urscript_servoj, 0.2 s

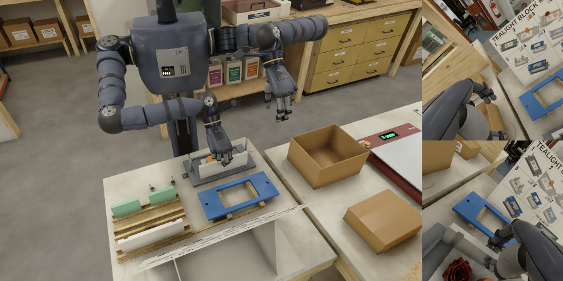R joints 74 2 -91 102 -143 88 -94, 456 131 77, 1 0 -100, 97 23 1, 7, tips 15 34 124, 23 57 125, 6 56 125, -10 42 56, -22 42 51. L joints 118 69 -97 126 75 -86 68, 477 287 284, 0 0 -100, -98 -20 0, 57, tips 15 -11 124, 23 -82 125, 7 -83 125, -10 -40 65, -22 -39 60. Torso joints 740. Base. Camera 1110 -3 774, -74 10 -67, 17 98 -4
servoj([1.2970, 0.0379, -1.5964, 1.7720, -2.4957, 1.5444, -1.6387]) # right
rq_move(236) # right
set_thumb([0.015, 0.034, 0.124]) # right
set_index([0.023, 0.057, 0.125]) # right
set_middle([0.006, 0.056, 0.125]) # right
set_ring([-0.010, 0.042, 0.056]) # right
set_little([-0.022, 0.042, 0.051]) # right
servoj([2.0560, 1.2058, -1.6949, 2.1930, 1.3027, -1.4935, 1.1817]) # left
rq_move(104) # left
set_thumb([0.015, -0.011, 0.124]) # left
set_index([0.023, -0.082, 0.125]) # left
set_middle([0.007, -0.083, 0.125]) # left
set_ring([-0.010, -0.040, 0.065]) # left
set_little([-0.022, -0.039, 0.060]) # left
set_torso([0.740])
set_base([0.000, 0.000, 0.0000])

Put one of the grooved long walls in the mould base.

servoj([1.2982, 0.0392, -1.5948, 1.7742, -2.4929, 1.5458, -1.6395]) # right
rq_move(239) # right
set_thumb([0.015, 0.033, 0.124]) # right
set_index([0.023, 0.058, 0.125]) # right
set_middle([0.006, 0.057, 0.125]) # right
set_ring([-0.010, 0.041, 0.056]) # right
set_little([-0.021, 0.041, 0.052]) # right
rq_move(105) # left
set_little([-0.021, -0.039, 0.059]) # left
set_base([0.000, 0.000, -0.0001])
